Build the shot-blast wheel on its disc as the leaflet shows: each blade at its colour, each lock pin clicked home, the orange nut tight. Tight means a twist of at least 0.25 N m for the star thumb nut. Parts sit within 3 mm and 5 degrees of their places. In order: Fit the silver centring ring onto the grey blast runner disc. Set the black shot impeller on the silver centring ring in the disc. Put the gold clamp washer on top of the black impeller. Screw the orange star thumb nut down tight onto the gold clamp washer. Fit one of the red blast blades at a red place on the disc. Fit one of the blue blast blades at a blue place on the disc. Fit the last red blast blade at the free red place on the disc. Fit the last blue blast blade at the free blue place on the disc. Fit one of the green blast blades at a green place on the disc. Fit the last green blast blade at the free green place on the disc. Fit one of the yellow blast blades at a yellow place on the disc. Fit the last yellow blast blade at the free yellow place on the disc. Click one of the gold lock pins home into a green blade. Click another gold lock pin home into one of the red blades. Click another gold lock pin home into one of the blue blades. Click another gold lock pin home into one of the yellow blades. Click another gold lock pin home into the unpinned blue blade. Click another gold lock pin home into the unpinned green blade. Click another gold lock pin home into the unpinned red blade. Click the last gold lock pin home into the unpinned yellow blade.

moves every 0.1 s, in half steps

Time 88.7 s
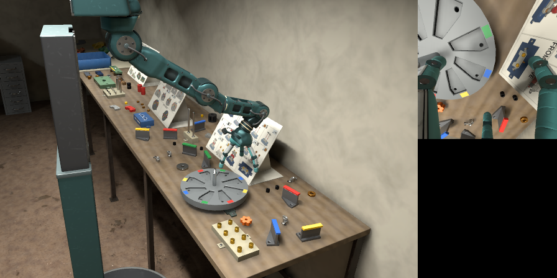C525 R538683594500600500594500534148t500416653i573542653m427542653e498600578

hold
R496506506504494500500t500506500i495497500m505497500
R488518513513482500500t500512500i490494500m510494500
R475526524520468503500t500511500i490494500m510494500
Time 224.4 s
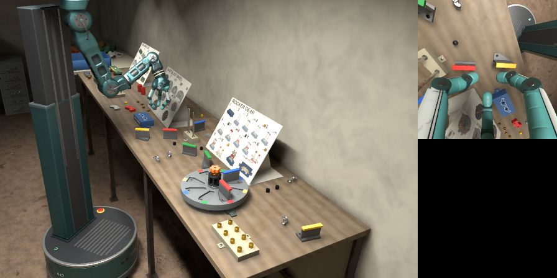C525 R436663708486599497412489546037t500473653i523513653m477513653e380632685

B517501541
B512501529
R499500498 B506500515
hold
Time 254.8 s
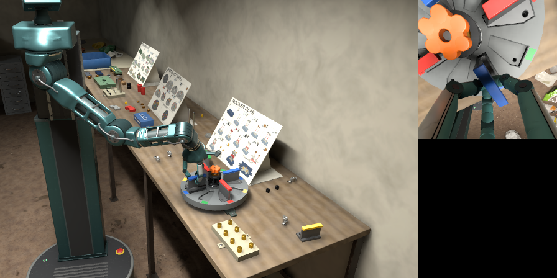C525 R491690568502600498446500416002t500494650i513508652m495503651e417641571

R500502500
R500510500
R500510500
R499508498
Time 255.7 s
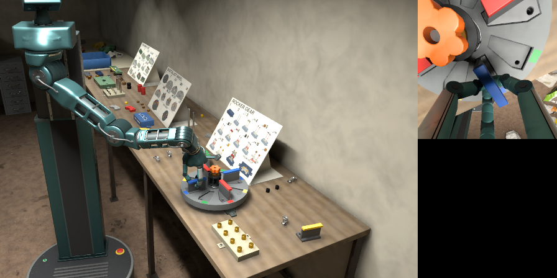C525 R491694568502600498446500416002t500494650i513508652m495503651e417642571

hold
hold
R500498500
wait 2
R500500500t500516490i474485482m523487481
R500498500t500502497i487493492m508495492
Rt500486502i503502499m490506500
R500496500t500483502i509505500m483510501
Rt500480503i510506501m481511503
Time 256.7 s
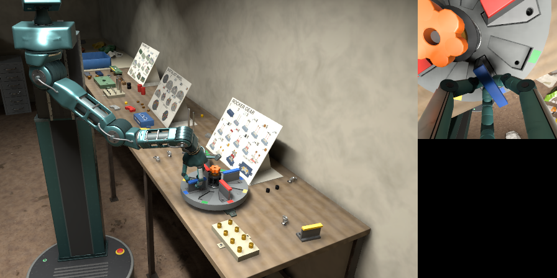C525 R492694568502600498446500416011t500486651i515509651m491505650e417642571

R497496499t500490501m488507502
Rt500497501i503502501m496502501
R500496500t500501500
R501482497501500502500i499500500
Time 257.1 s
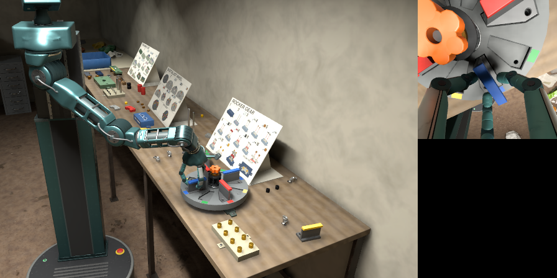C525 R491693568503600498446500416038t500473653i524514653m476514653e417641571

R503462497
R503442497
R499424498
R493416503503506503500m501500500
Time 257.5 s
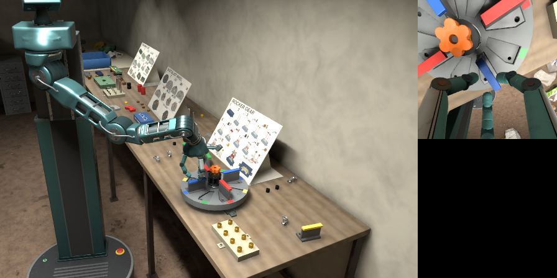C525 R492681567502600498446500416037t500473652i523513653m477514653e419638570

R486418507508514505500
R482432509512518504500
R483454506512516504500
R491478504508510504500
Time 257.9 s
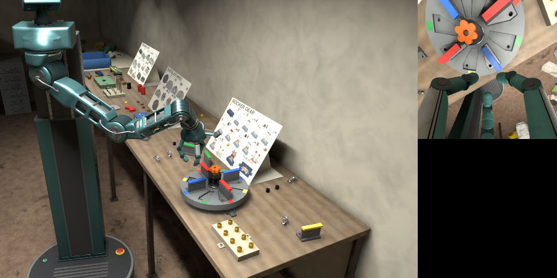C525 R488666569500600506437504422036t500473652i523513653m477513653e420637569

hold
hold
R500500500
hold
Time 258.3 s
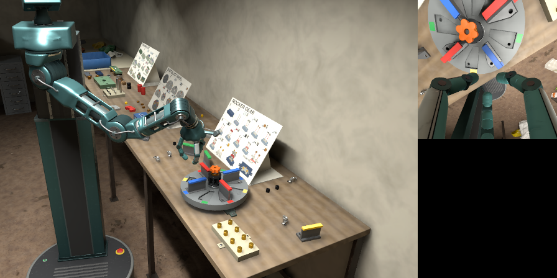C525 R488665569499600507436505424036t500473652i523513653m477513653e420636568

B501500503
B504500512
B508500525
R501502502 B512500538
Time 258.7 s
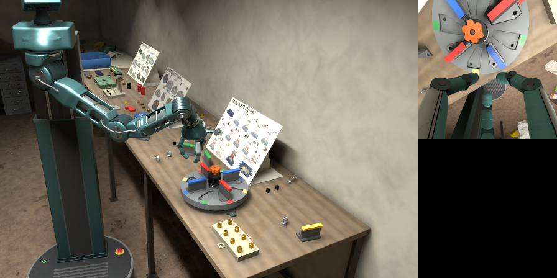C525 R490665573499600507438505421036t500473652i523513653m477513653e422636569

B516501550
B520501559
B522501566
R502500499 B523502571
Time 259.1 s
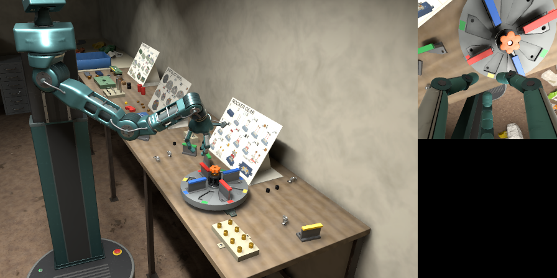C525 R496666590498600507453505412036t500473652i523513653m477513653e429637575

B525502576
B525502576
R500500500 B524502574
B523502570
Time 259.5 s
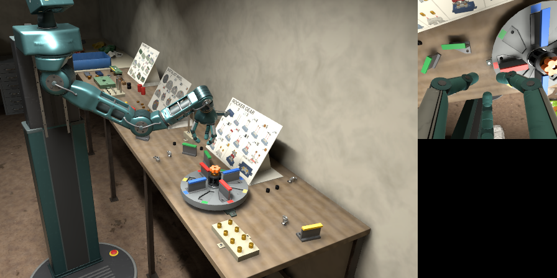C525 R500666615496600506474505404036t500473652i523513653m477513653e438636585

B522502564
B519501556
B515501545
B512501534
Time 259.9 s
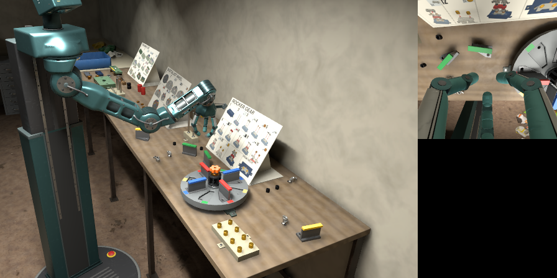C525 R499666634495600505491505400036t500473652i523513653m477513653e443636593

B508501522
R499498498 B503500509
R500498496
R499498498
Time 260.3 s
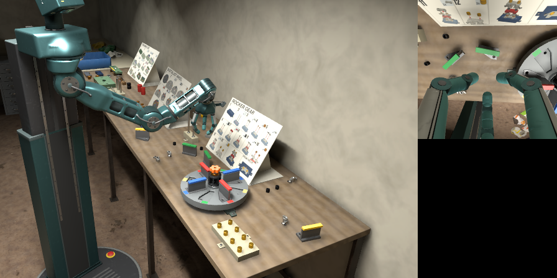C525 R498665637495600505495505400036t500473652i523513653m477513653e444636595

hold
hold
R510524505504506500500t500498500i501501500m498501500
R521548509510512503500
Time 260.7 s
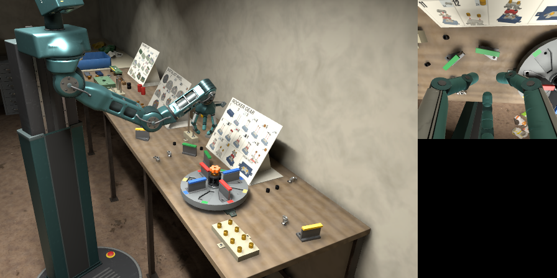C525 R498666638495600505495505400036t500473652i523513653m477513653e444637595

R526566514512516504500
R529572515513518501500
R526566514513518500500
R519550510508514499500
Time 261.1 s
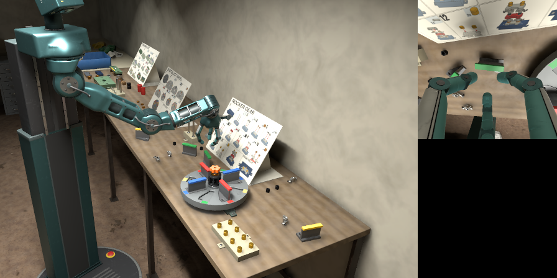C525 R505682641494599516481514403040t500471652i524514653m475514653e444639593

R508526505504508500500
R503508501
hold
hold
